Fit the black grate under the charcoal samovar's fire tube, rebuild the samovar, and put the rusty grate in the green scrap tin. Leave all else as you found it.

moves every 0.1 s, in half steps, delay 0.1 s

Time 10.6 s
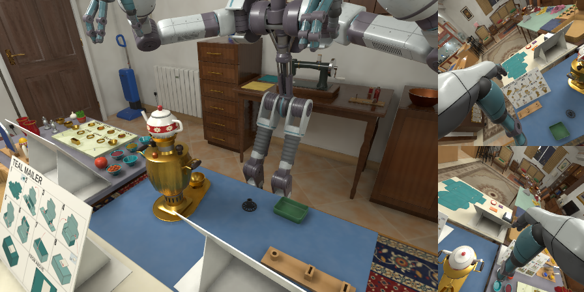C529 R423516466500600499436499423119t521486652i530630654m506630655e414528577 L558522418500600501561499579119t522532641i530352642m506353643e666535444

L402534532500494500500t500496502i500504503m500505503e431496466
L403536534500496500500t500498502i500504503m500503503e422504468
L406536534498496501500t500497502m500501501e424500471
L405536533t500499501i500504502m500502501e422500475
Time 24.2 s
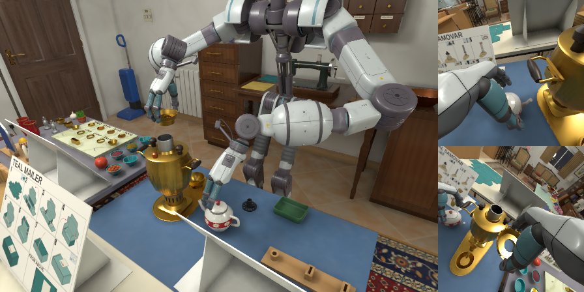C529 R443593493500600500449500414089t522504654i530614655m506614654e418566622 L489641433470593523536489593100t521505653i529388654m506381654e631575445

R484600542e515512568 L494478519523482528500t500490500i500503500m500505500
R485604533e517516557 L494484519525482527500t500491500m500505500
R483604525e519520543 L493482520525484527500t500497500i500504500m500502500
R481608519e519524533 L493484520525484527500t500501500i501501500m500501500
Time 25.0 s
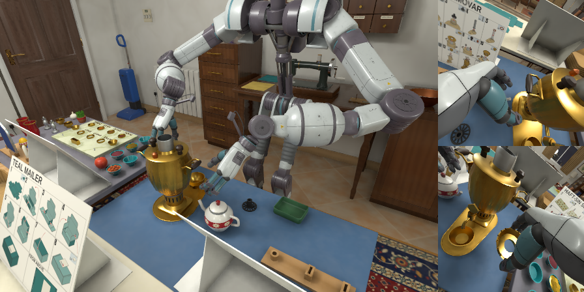C529 R436636506500600501449501414089t522504654i530614655m506614654e425575641 L485631443433564537519466592079t521493653i530394654m506392654e642582453

R485600493e520536493 L491502519525482527500m500499500
R487582492e518532491 L489498515522482526500
R491560494e514524492 L487504517522484526500
R496544495e511520495 L489508515521484525500
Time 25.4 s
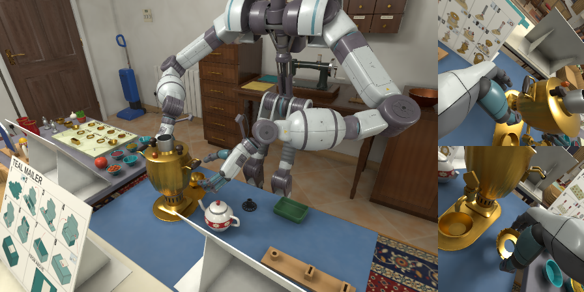C529 R432657505500600501449501414089t522504654i530614655m506614654e429581640 L482629446418544537515454588077t521491654i530393654m506393654e646590460

R498532497e508514497 L484510509516488518500
R500530500500502500500e508512497 L480514507510492510500
R500520500 L481510504
R499510498 L488504504
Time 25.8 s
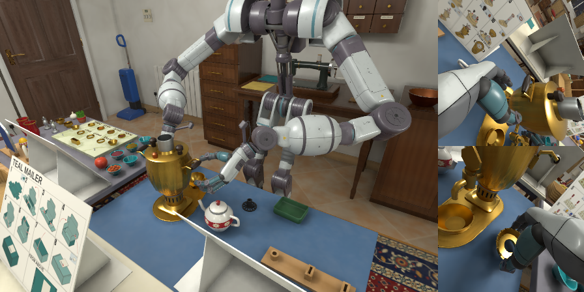C529 R432665504500600501449501414089t522504654i530614655m506614654e431585639 L478631448410528534514446583078t521491653i530393654m506393654e645598467

R500504500 L496502501
hold
hold
hold
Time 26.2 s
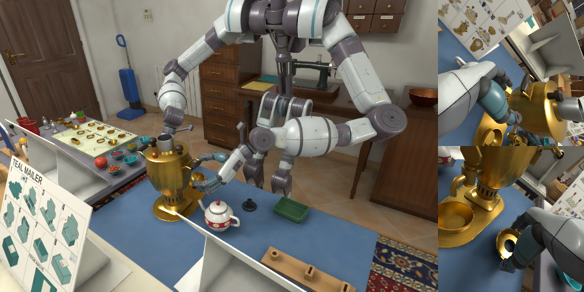C529 R432667504500600501448501414089t522504654i530614655m506614654e432586639 L477631449410528533514446583078t521491653i530393654m506393654e643600468

R500502500
hold
R500502500
R500504500
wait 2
Rt500507501i500494501m500498500
R500502500t500499500i500499500m500499500
R500500500i500501500m500501500
hold
R500498500t500499500i500501500m500502500
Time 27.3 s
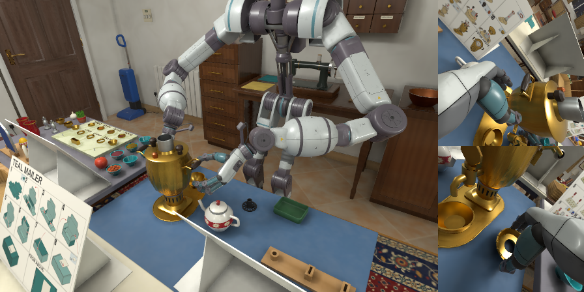C529 R432667504500600501448501414092t521502654i530615655m506614655e432586638 L477631449410528533514446583078t521491653i530393654m506393654e643600468

R500496500i500501500m500502500
Rt500495500i500505500m500505500
R500496500t500491500i500509500m500508500
R500490500t500489499i500511499m500510500
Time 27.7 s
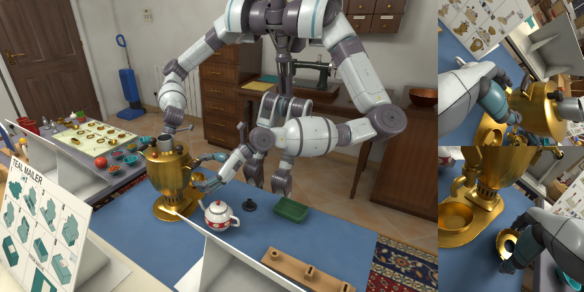C529 R432666504500600501448501414100t521499654i530619655m506618655e432586638 L477631449410528533514446583078t521491653i530393654m506393654e643600468

R498480501t500492499i500506500m500508500
R498458501
R499442498499500498500
R499446496497504492500
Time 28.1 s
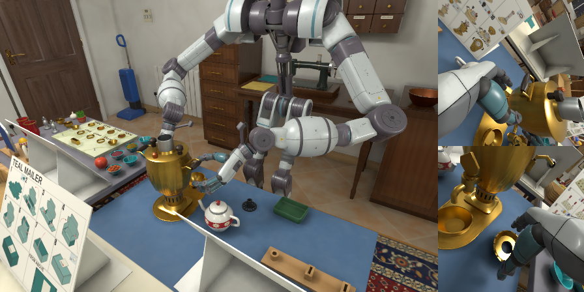C529 R432660504500600500448500414118t521489653i530627655m506628655e431584639 L477631449410528533514446583078t521491653i530393654m506393654e643600468

R496466495494508485500t500503501i499500500m500499500
R495478494492512476500t500507501i500497500m500495500
R493478490490516470500t500510501i500493500m500492500
R491474487489518468500t500510500i500491500m500490500e492486506
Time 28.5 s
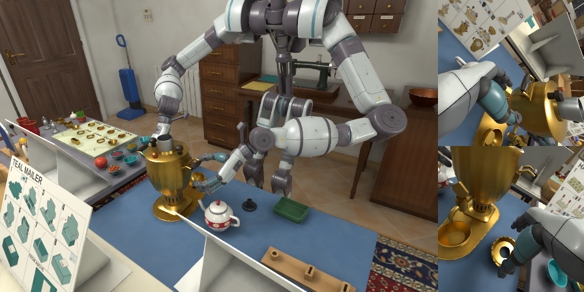C529 R431653503512599495443503418109t521494654i530623655m506625655e429581641 L477631449410528533514446583078t521491653i530393654m506393654e643600468

R491474484489516468500t500509499i500491499m500489500
R490472483489516468500t500509500i500491500m500489500
R490472480488518467500t499500500i500501500m500499500
R491470477488518467500t500507500i500496500m500497500
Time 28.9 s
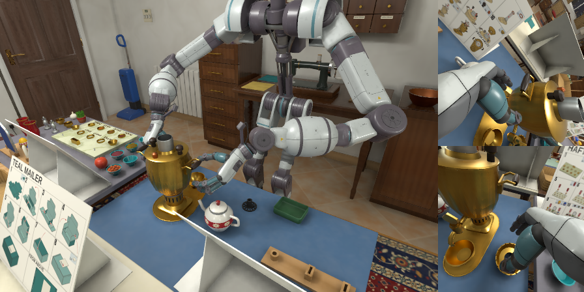C529 R431647499533593485435511425085t522506654i530611655m506611655e428579642 L477631449410528533514446583078t521491653i530393654m506393654e643600468

R491470477489518468500t500502500i500497500m500497500
R492470476489518468500i500497500m500495500
R492472476489518468500m500499500
R494472475488516469500t500507500i500496500m500499500
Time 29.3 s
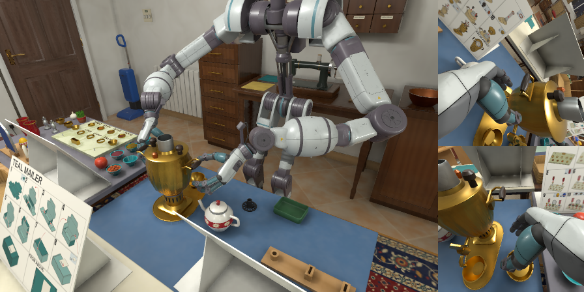C529 R430640493551581472429522433081t521508654i530610655m506608655e428579642 L477631449410528533514446583078t521491653i530393654m506393654e643600468

R494474475488516467500t500499500i500500499m500499500
R495478474488518467500t500498500i500501500m500499500
R495478474489518468500t500498500i500499500
R497482475489518468500i500498500e506512495
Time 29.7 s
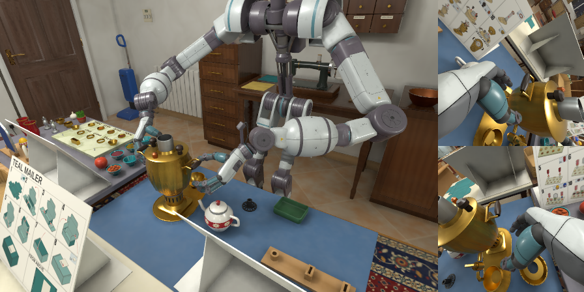C529 R429634487564565459428533439080t521508654i530610655m506608655e429581640 L477631449410528533514446583078t521491653i530393654m506393654e643600468

R498484477488518469500
R501490477489518468500
R503492478489518468500
R505498479489518468500
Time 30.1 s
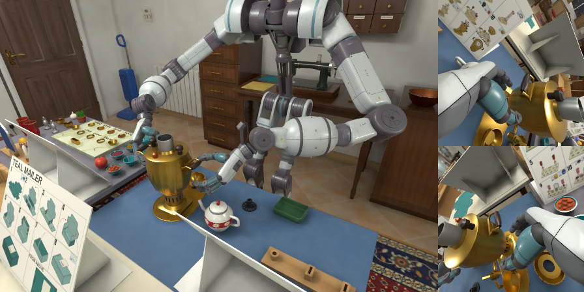C529 R429630482571545446430545445078t521509654i530607654m506608655e431584639 L477631449410528533514446583078t521491653i530393654m506393654e643600468

R504504482489516471500
R509508481493510480500
R513510481495506489500
R511508485
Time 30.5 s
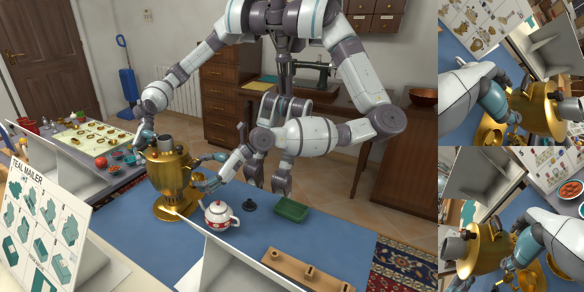C529 R430630477572529437433554448078t521509654i530607654m506608655e435590638 L477631449410528533514446583078t521491653i530393654m506393654e643600468

R508508491
R502500496
hold
hold
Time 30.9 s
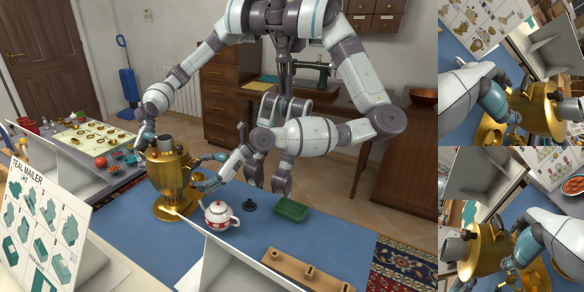C529 R432631476572527436433554448078t521509654i530607654m506608655e436592636 L477631449410528533514446583078t521491653i530393654m506393654e643600468

Le500508510
Le497528530
Le494544546
L501504502e491552556
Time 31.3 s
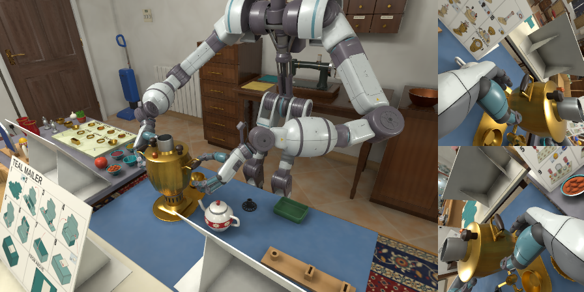C529 R432631476572528436433554448078t521509654i530607654m506608655e436592636 L477631449410528533514446583078t521491653i530393654m506393654e643602470

Le487552559
Le485550563
Le480550567
Le479546563
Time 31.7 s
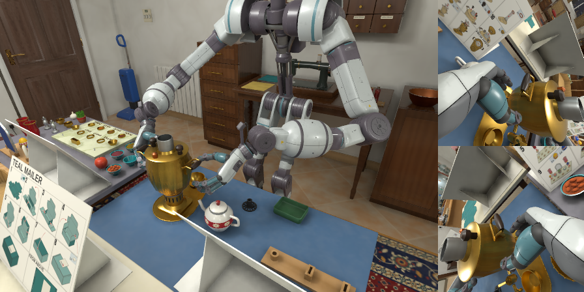C529 R432631476572528436433554448078t521509654i530607654m506608655e436592636 L477631449410528533514446583078t521491653i530393654m506393654e641612482

hold
hold
L500500500
hold
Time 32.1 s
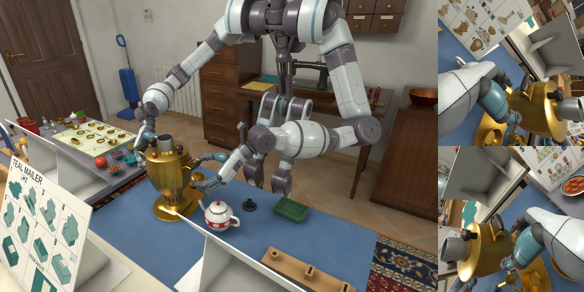C529 R432631476572527436433554448078t521509654i530607654m506608655e436592636 L477631449410528533514446583078t521491653i530393654m506393654e638618489

hold
R502502496 L492500503
R505504489 L484502505
R511506482 L470506510
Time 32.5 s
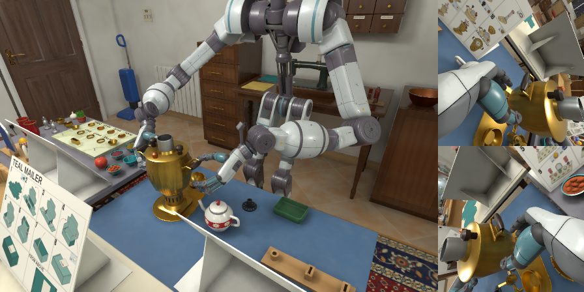C529 R432631475572527436433554448078t521509654i530607654m506608655e436592636 L476631449410528533514446583078t521491653i530393654m506393654e638618490

R515508477 L459508512
R520506480 L463506517
R521502487 L472502516
R522498493 L479500518
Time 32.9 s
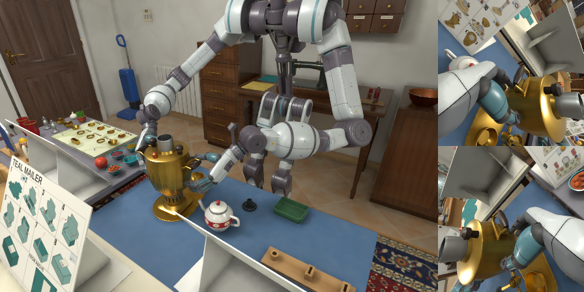C529 R435633471572528436433554448079t521509654i530608654m506608655e437594633 L469633452410528533514446583079t521492653i530393654m506393654e631621492

R528500491 L480500520t501499500
R527502490i501496501 L477500519t502498500
R526502488m500499500 L476502518t502496500i500506501m500502500
R526504488499494496500t500505500i500492501m500497500 L477502517t502494500i500508501m500504500
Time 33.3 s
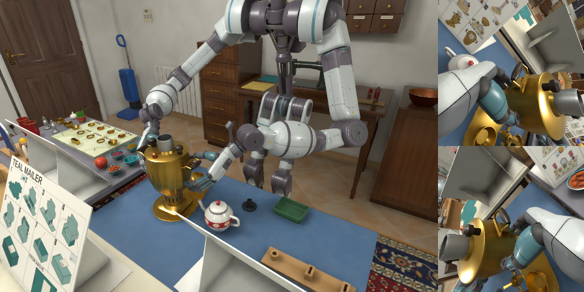C529 R436632471569529434431553450083t521509654i529613654m506611654e437594633 L468632453410529531512447584083t520493653i530388654m506390654e628623494

hold
hold
hold
R527500490t501503500 L477496517
R532494489496492495500 L475490521501506504500
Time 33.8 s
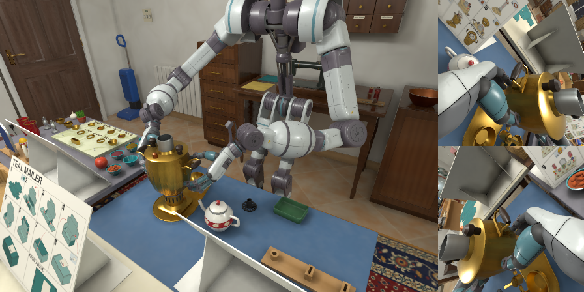C529 R436632471569529434430553451082t521510654i529613654m505612654e438595634 L468632453409529530511447584083t519492653i530387654m506390654e628623495

R533484491495492496500e498498494 L477482522
R531474492495492496500 L479472523500506507500
R530458490 L478456521
R530448490 L480444520
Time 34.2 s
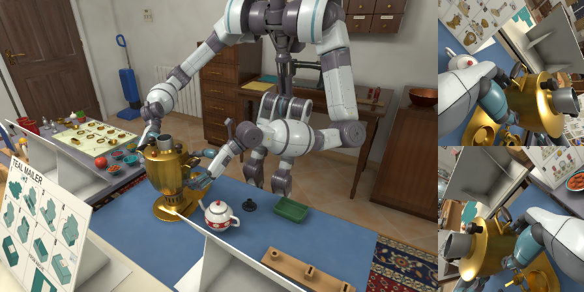C529 R437629472568530433430552451083t520513653i528617653m504616654e437593635 L467630454409529530511448585083t518489653i528384654m505387654e628624496

R530446490 L481442519
R529452489 L480450517
R529468489 L480464517
R526478488 L480476517
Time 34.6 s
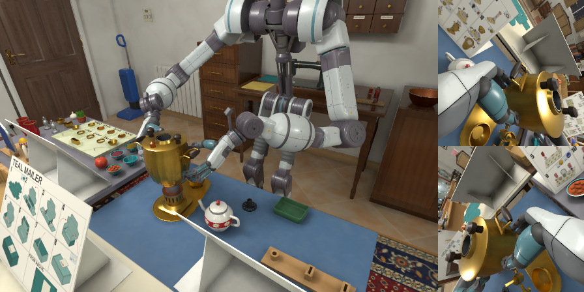C529 R437620472568530433430552452084t520513653i528618653m504616654e435591636 L467620454409530529511448585083t518489653i528384653m505387654e626623494

R529490489
hold
hold
hold
R527486490 L479484518e492494486
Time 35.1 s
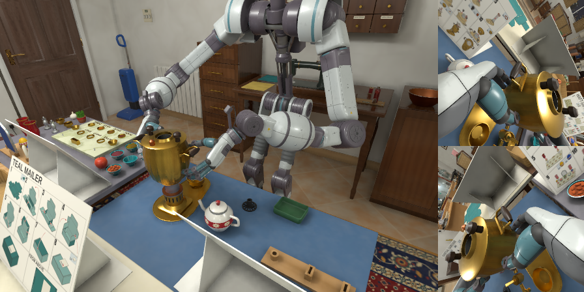C529 R437619472568530433430552451084t520513653i528618653m504616654e434590636 L467619454409530529511448585083t518489653i528384653m505387654e626623494

R527474490 L479472518
R529452489 L480450517
R530434490495490496500 L481432519
R529412489 L481408519
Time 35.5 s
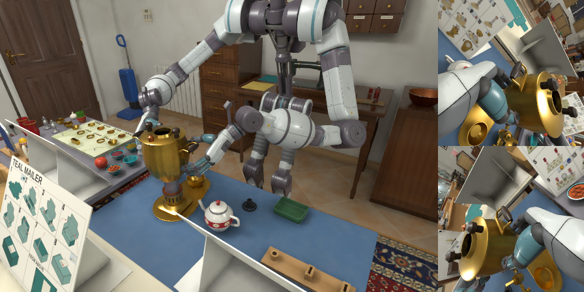C529 R437614472568530433430552452084t520513653i528618653m504616654e433589636 L467614454409530529511448585083t518489653i528384653m505387654e625622491

R529398489 L481394519e468482459
R529388489e474470482 L480388517e463476453
R529388489e476468481 L480386517e458474454
R529388489e476470478 L480386517e452474456
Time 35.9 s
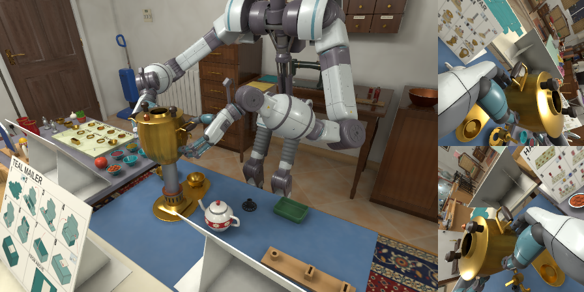C529 R437594472568530433429552452085t520513653i528619653m504617654e429583635 L467594454409530529510448585083t518488653i528384653m505386654e621619485

R530390490 L481386519e450474455
R528400491 L481398519e453474460
R531412488 L485410516e460476465
R544438482 L497436510e482482476
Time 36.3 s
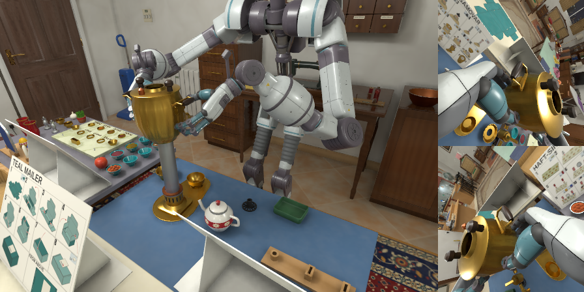C529 R437574472568530433429552452085t520513653i528619653m504617654e424575633 L467574454409530529510448585083t518488653i528384653m505386653e613613475

R561462475 L515462504e509488486
R586480464 L540480493e545492494
R607490456 L560490483e573492498
R625502450 L579500476e597490503
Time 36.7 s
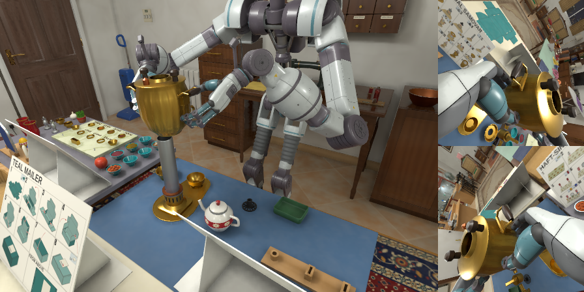C529 R445568468568530433429552452085t520512653i528619653m504617654e423574628 L475568451409530529510448585083t518488653i528383653m505386653e615609471

R634506446 L587506473e609488510
R635512443 L590512471e615484518
R635516443 L589518472e617480524
R634524446 L587524473
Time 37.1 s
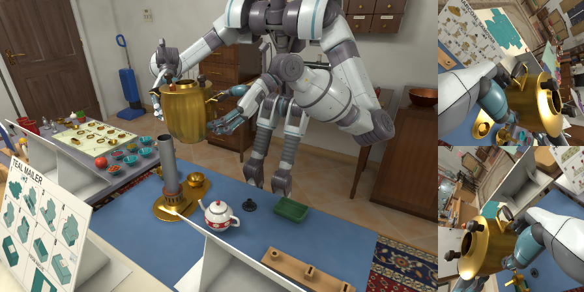C529 R466571459568530433429552452085t520512653i528619653m504617654e427583615 L496571441409530529510448585083t518488653i528383653m505386653e638606472

R633528447 L585528474
R631532449 L585532474
R628534448e558554427 L583536474
R629540450e561552431 L581540475
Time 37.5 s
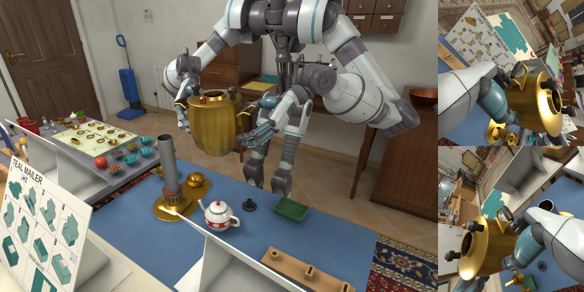C529 R487578449568530433430552452085t520512653i528619653m504617654e436594601 L517578432409530529510448585083t518488653i528383653m505385653e663600479

R627542449e566550434 L579542476
R625548450e572550440 L579548476
R623550452e576548444 L577550476
R622554453e577546449 L575554477
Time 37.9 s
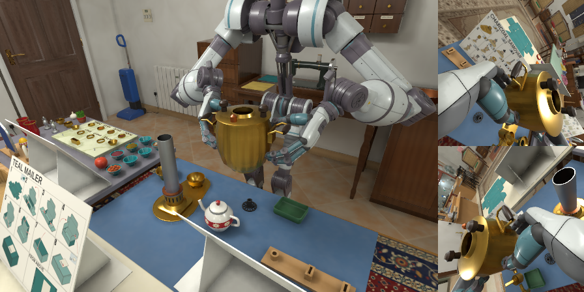C529 R507589440568530433430552451085t520512653i528619653m504617654e448604589 L537589424409530529510448585083t519488653i528383653m505385653e681593489

R619556452e576544452 L571554478
R616556455e577540456 L569558479
R614560456e578538460 L567560480
R614562456e577534463 L567564480
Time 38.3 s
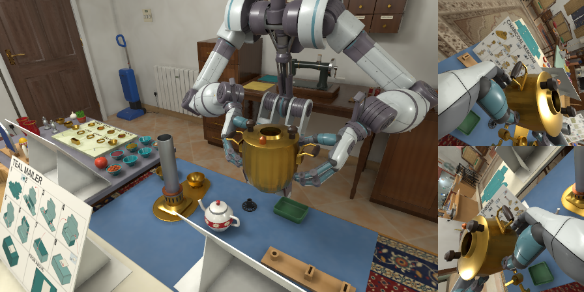C529 R526602432568530433430552451085t520512653i528619653m504617654e463613581 L556602415409530529510448585084t519488653i528382653m504385653e691590499

R612566457e580530466 L565566480
R610566457e579526469 L562568479
R605568457e578524470 L559572482
R602574460e574522473 L555578484
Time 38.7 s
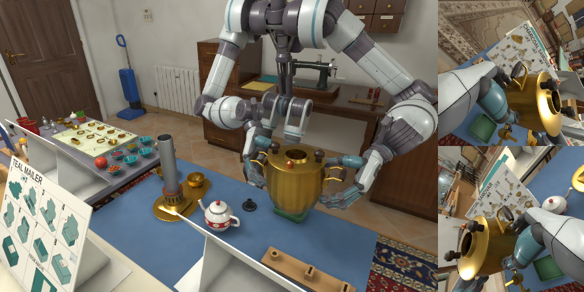C529 R543618425569530434430552451085t520512653i528619653m504616654e479619576 L573617408409530529510448585084t519488653i528382653m504384653e695590507

R599576462e573520474 L554580485
R594576463e571514475 L547580486
R588578468e566512479 L539582489
R570572474e553508484 L522576496
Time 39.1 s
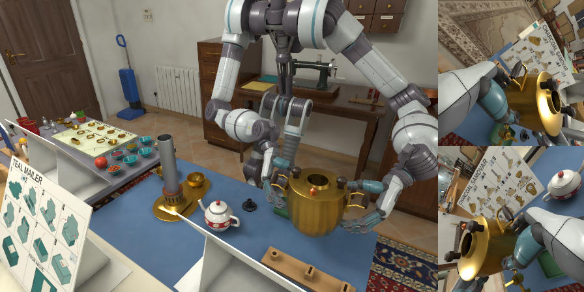C529 R558636418569530434430552451085t519512653i528619653m504616654e494624572 L588635402409529529510448585084t519488653i528382653m504384653e692595511

R553566481e539506489 L506568505
R536550488e526502491 L490556510
R528540491e515500494 L481546514
R525526489496494495500e508496487 L477532512
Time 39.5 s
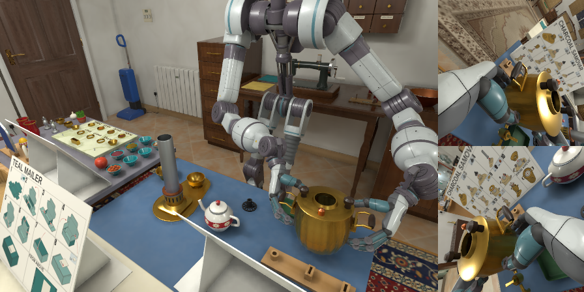C529 R563651416569530434430552451085t519512653i528619653m504616654e502626572 L593650400409529529510448585084t520488653i528382653m504384653e687601513

R523514488498492494500 L475522511505510504500
R522504486498492494500 L475512511
R523504488 L475508511
R525504489498492494500 L475506513504508505500m501509501
